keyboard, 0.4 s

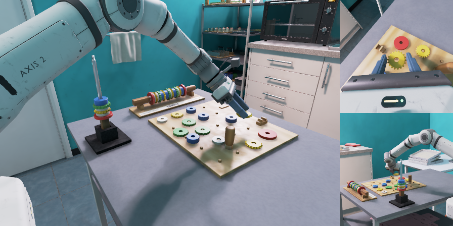R 238 308 670, 66 71 -24, -35 1 -94, 50. Base. Camera 389, -2 42 91, 100 4 0

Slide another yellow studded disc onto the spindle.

> a70 r63 s5 e1 x10
